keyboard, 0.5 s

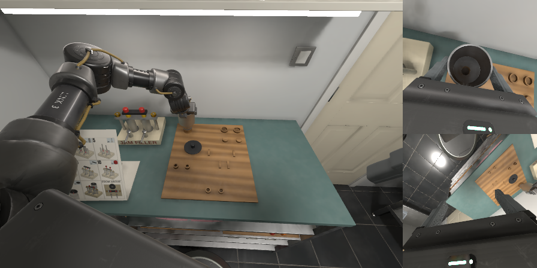R 249 162 55, -11 98 16, -83 -18 54, 110. L -81 505 639, 3 77 64, 100 0 -4, 90. Base. Head 21 46. Camera 649, 0 72 69, 100 0 0

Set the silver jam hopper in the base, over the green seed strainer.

L> a4 r34 w1 x10
